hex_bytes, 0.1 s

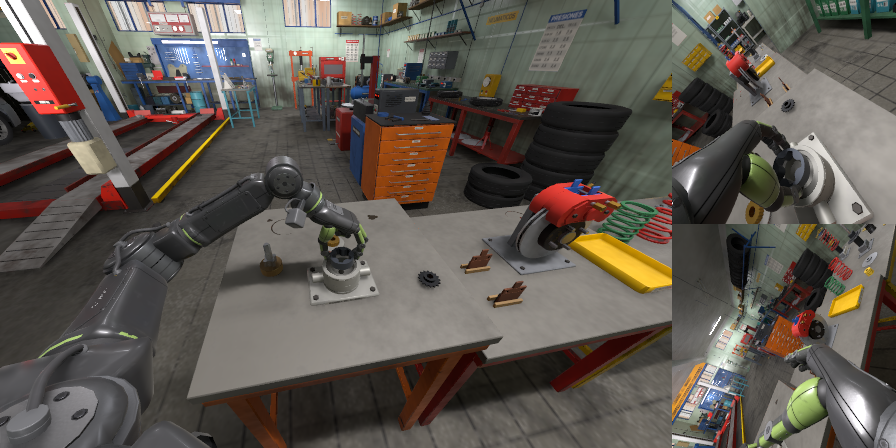R 458 146 44, -64 -7 76, 74 19 64, 96, tips 15 -12 123, 21 106 124, 4 106 125, -13 107 122, -28 104 102. L 14 363 384, 2 100 0, -99 2 -14, 51, tips 15 -13 124, 24 -79 125, 6 -79 125, -10 -43 56, -22 -42 51. Base. Head 23 36. Camera 466, 0 59 81, 100 0 0

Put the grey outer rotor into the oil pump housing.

8008008008008008000008008008008008008008008008008008008008008008007F47F983A7F781C7E5A05800800800800800800800800800800800800800800800800800800800800
